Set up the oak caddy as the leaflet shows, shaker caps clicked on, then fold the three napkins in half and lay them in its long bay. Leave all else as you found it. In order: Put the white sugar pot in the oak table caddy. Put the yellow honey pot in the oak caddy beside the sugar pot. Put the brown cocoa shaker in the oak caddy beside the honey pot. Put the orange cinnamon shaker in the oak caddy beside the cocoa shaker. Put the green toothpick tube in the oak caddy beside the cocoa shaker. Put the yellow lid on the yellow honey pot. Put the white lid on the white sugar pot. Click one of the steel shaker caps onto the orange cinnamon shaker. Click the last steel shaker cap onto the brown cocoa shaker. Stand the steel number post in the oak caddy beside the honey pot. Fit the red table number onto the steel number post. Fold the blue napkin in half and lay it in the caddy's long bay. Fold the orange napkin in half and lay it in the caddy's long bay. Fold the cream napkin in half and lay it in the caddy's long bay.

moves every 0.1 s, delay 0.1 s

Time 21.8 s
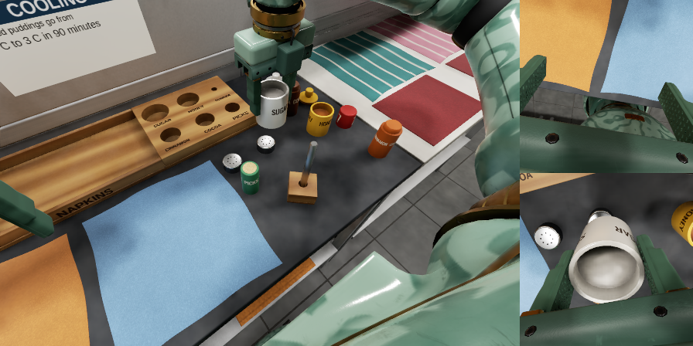C554 R505570343498600505582498557058e576532340 L437555268500600500583500556110e386503218 E466554

R455500510
R455500510
R455500510500500501500
R455500510
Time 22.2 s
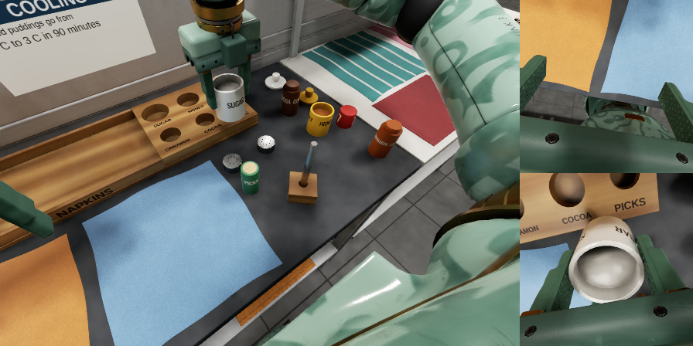C554 R486570347498600505582498557058e557531343 L437555268500600500583500556110e386503217 E466554

R455500511e455505496
R455501511e454506493
R457504511e455506489
R457506510
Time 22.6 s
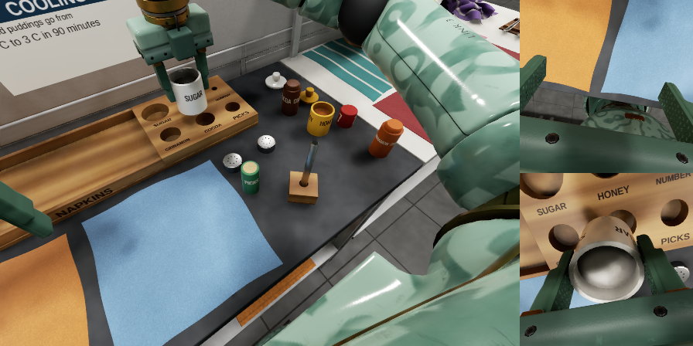C554 R467569352499600505582499557058e537531341 L437554268500600500583500556110e386503217 E466554

R459512510
R461518511
R470517509
R481512505
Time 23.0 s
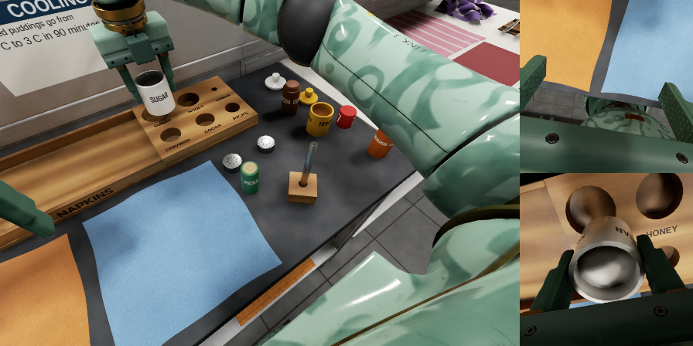C554 R449574357499600505582498557058e517534334 L437555268500600500583500556110e386503218 E466554

R492505503
hold
hold
hold
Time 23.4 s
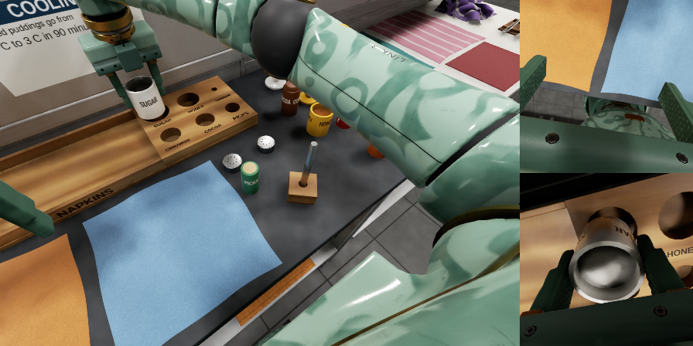C554 R443577359498600505582499557058e511536330 L437555268500600500583500556110e386503218 E466554

hold
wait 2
R500499501
hold
hold
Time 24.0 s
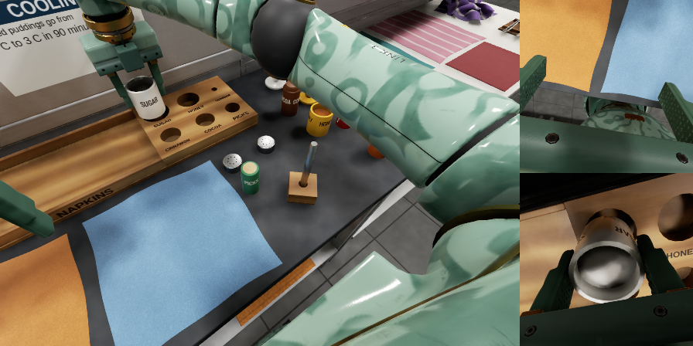C554 R443577359498600505582499557058e511536330 L437555268500600500583500556110e386503218 E466554

hold
R501500500
R502502502
R502503503
R502503502
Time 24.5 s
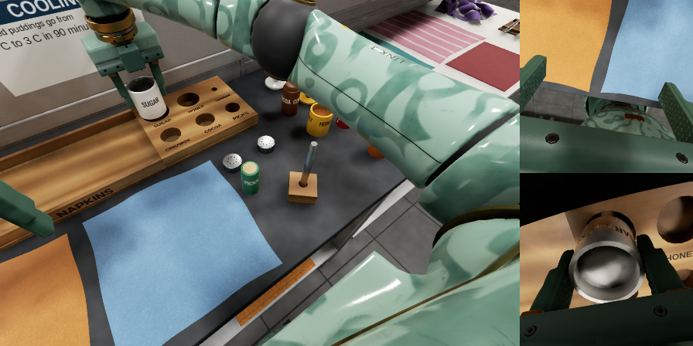C554 R444578360498600505582499557058e511536330 L437555268500600500583500556110e386503218 E466554

hold
R501500500
hold
hold
hold
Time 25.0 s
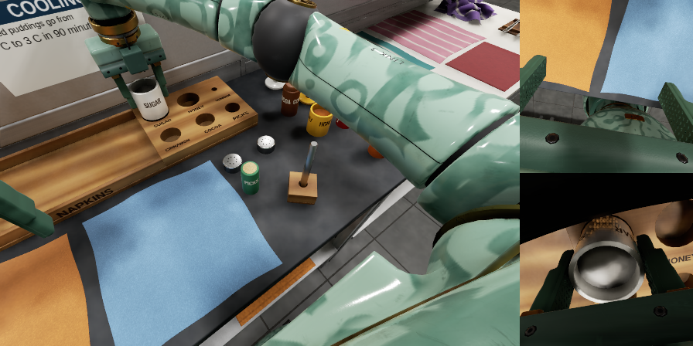C554 R444579360498600505582499557058e511537330 L437555268500600500583500556110e386503217 E466554

R501500499
R501503499
R501506499
R500504500
hold
